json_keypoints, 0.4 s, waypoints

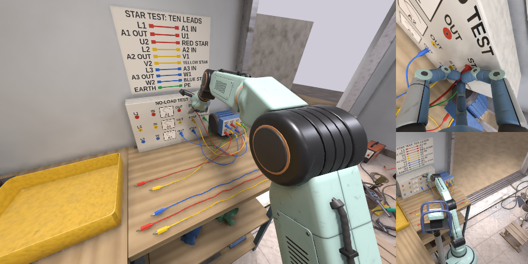R 711 -78 1056, 74 1 -67, 34 -86 37, 5, tips 0 -12 133, 6 3 129, -12 5 133. Base. Head -24 30. Camera 99 173 1307, 79 -35 -51, -41 -91 0
{"arm": {"points": [622.4, -78.7, 1136.0, 707.1, -66.9, 1050.9, 715.7, -88.8, 1060.2], "thumb": [0.0, -12.2, 132.8], "index": [6.2, 3.2, 129.1], "middle": [-11.9, 4.7, 132.9]}, "base": [0.0, 0.0, 0.000], "head": [-0.420, 0.532]}

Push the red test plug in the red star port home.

{"arm": {"points": [623.2, -78.5, 1132.8, 708.0, -66.2, 1047.9, 716.9, -88.9, 1057.6], "thumb": [0.0, -14.2, 132.8], "index": [7.8, 4.0, 128.7], "middle": [-13.9, 5.7, 133.0]}, "base": [0.3, 0.0, 0.000], "head": [-0.419, 0.532]}
